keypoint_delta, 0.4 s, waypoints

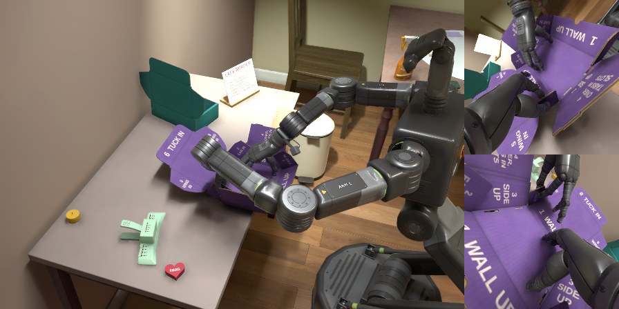R 111 1046 1150, -3 100 0, -98 -3 -18, 96, tips 15 -10 122, 21 106 124, 4 106 125, -13 107 121, -28 103 103. L -25 996 1034, -15 99 -7, -47 -13 -87, 46, tips 21 -40 124, 21 -55 125, 4 -148 107, -13 -107 121, -28 -104 102. Base. Camera 1861, 1 64 77, 100 -2 0

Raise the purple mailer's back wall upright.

R501517500498499499507502501t504502500i500500500m500502501r500500500l500502500 L499500500506503511494499489t496491495i499514493m500496496r500500500l500500500 B500500500
